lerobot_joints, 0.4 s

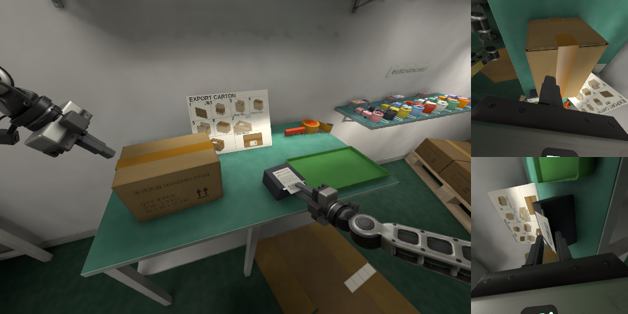R joints -7 71 -36 117 131 24 -161, 440 -285 81, 90 27 -34, -32 -10 -94, 24. L joints 122 63 -120 97 -61 66 114, 484 271 274, 20 -39 -90, 98 0 22, 0. Torso joints 424. Base. Head -8 40. Camera 124 -12 527, 76 -11 -64, -14 -99 0
{"right_j1.pos": -7.3, "right_j2.pos": 70.8, "right_j3.pos": -35.7, "right_j4.pos": 117.0, "right_j5.pos": 130.6, "right_j6.pos": 23.7, "right_j7.pos": -161.5, "right_grip.pos": 22, "left_j1.pos": 122.1, "left_j2.pos": 62.9, "left_j3.pos": -119.9, "left_j4.pos": 97.1, "left_j5.pos": -61.4, "left_j6.pos": 66.0, "left_j7.pos": 114.3, "left_grip.pos": 0, "t1.pos": 423.9, "forward.pos": 0.0, "left.pos": 0.0, "turn_left.pos": 0.0, "pan.pos": -8.0, "tilt.pos": 40.0}

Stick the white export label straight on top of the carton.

{"right_j1.pos": -5.6, "right_j2.pos": 71.1, "right_j3.pos": -37.5, "right_j4.pos": 117.0, "right_j5.pos": 130.9, "right_j6.pos": 24.1, "right_j7.pos": -161.3, "right_grip.pos": 0, "left_j1.pos": 122.0, "left_j2.pos": 62.8, "left_j3.pos": -119.9, "left_j4.pos": 97.0, "left_j5.pos": -61.4, "left_j6.pos": 66.0, "left_j7.pos": 114.2, "left_grip.pos": 1, "t1.pos": 423.8, "forward.pos": 0.0, "left.pos": 0.0, "turn_left.pos": 0.0, "pan.pos": -7.9, "tilt.pos": 40.0}
